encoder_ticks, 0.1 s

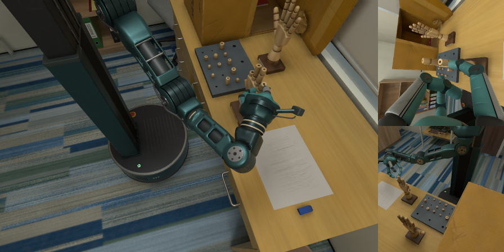R joints 67 62 42 114 -110 121, 454 -344 999, 52 76 -39, -35 -22 -91, 37, tips 0 30 106, 22 13 152, -22 13 152. Torso joints 488. Base. Camera 163 -687 1512, 8 48 -87, 97 -23 -3
2809,2757,2523,3343,799,3426,37,0,30,106,22,13,152,-22,13,152,488,0,0,2048

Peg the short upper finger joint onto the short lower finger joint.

2809,2758,2524,3344,800,3427,37,0,29,106,22,12,152,-22,13,152,491,0,0,2048
